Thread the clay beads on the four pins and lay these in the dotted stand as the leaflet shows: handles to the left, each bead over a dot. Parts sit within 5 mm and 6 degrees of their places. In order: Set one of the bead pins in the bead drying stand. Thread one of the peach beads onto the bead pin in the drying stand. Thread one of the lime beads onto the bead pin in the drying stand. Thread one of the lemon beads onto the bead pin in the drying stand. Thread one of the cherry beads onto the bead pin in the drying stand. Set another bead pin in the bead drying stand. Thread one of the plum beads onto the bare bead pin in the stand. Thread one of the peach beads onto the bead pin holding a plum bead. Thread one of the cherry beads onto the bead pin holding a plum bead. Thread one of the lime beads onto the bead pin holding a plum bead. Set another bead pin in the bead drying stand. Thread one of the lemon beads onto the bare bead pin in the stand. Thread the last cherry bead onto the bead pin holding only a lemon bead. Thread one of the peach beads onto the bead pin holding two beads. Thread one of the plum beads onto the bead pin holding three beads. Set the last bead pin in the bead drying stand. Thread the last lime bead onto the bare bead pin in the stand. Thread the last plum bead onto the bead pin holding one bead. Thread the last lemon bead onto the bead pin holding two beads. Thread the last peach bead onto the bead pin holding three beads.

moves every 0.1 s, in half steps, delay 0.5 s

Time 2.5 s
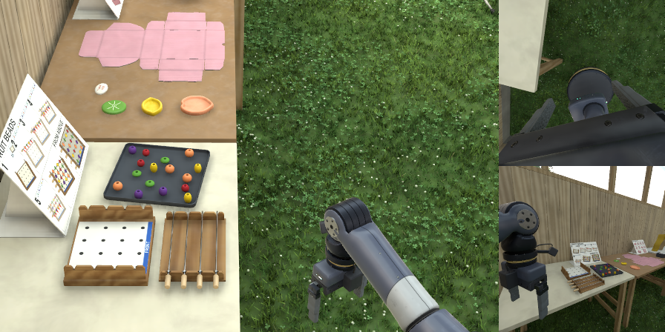C536 R551781514500600500581500558110e596741445

hold
R502498499
R502492499e500492500
R500482500e500482500
R500476500e500474500
R500470500e500468500
R502462499e500462500
R503454501e500460500
R503448501e499460503
R500452500e499460503
R500456500e498458501
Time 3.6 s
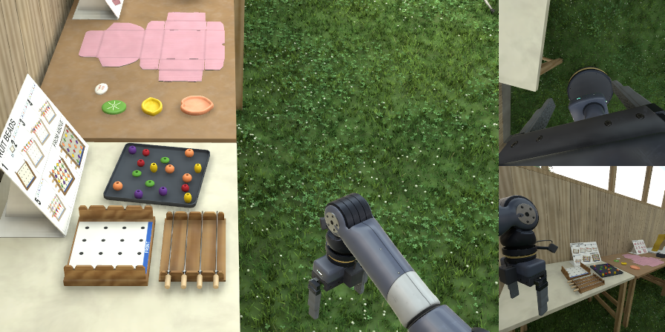C536 R551777514500600500581500558110e596738445

R500460500e500458500
R502458499e500458500
R502460499e500458500
R502460499e500460500
R500460500e500460500
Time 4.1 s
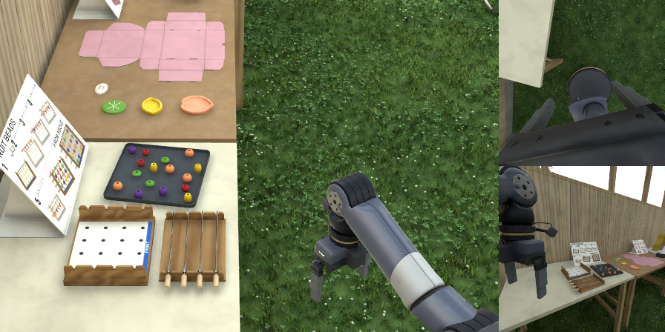C536 R551765514500600500581500558110e596727445

R501458502e500460500
R503460501e500460500
R502460499e500460500
R502458499e500460500
R500460500e500460500
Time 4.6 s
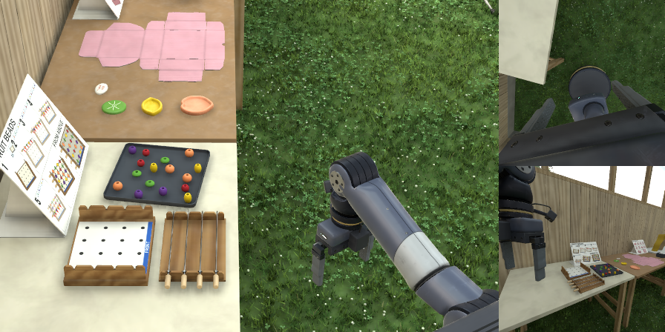C536 R551753514500600500581500558110e596715445

R500462500e500460500
R502458499e500460500
R502458499e500460500
R503462501e500460500
R501460502e500460500
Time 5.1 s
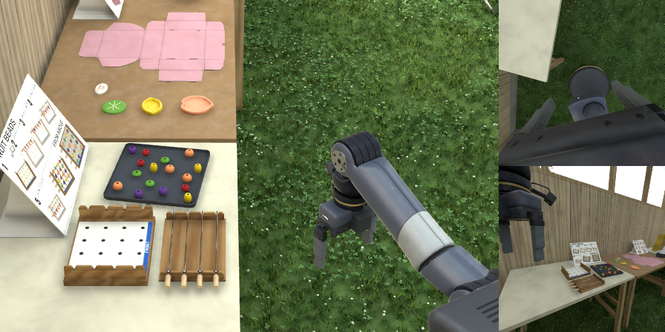C536 R551742514500600500581500558110e596704445

R500460500e500460500
R502462499e500460500
R502460499e500460500
R502458499e500460500
R500458500e500460500
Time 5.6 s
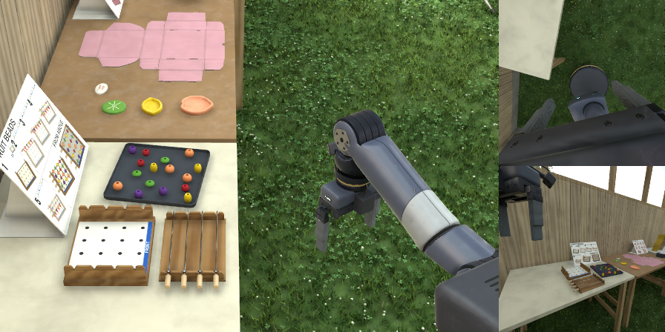C536 R551731514500600500581500558110e596693445

R500458500e500460500
R502462499e500460500
R503462501e500460500
R503460501e500460500
R500460500e500458500
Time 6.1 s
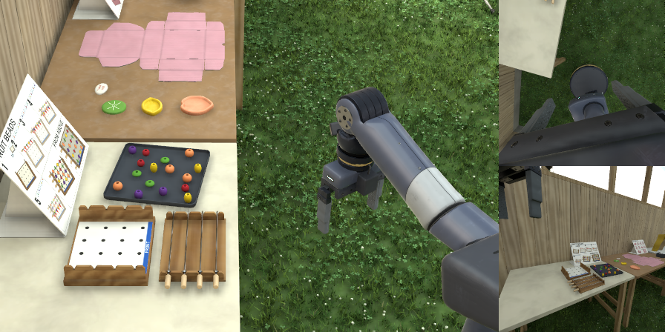C536 R551720514500600500581500558110e596682445

R502466499e501458497
R502472499e501462497
R502480499e502474499
R500486500e500486500
hold
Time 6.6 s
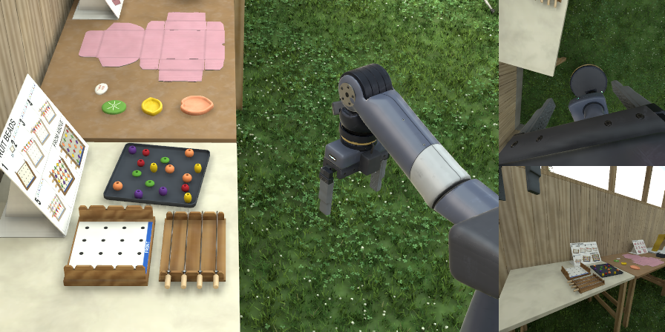C536 R551709514500600500581500558110e596671446

hold
hold
B501499501
B503496503
B506492506
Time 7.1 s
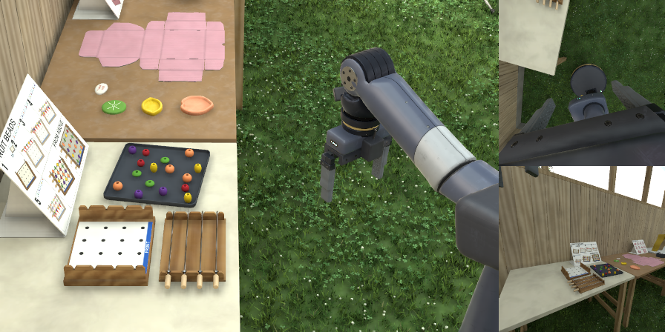C536 R551702514500600500581500558110e596662445

R504500503 B509488508
B512484511
B515480514
B517477516
B520474518
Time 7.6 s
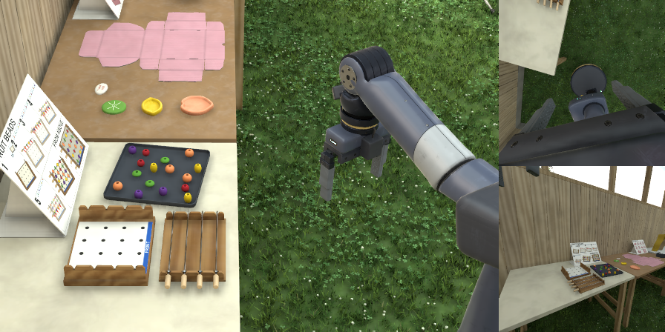C536 R550702515500600500581500559110e596662446

B523470521
B526467524
B528464526
B530461528
B532458530
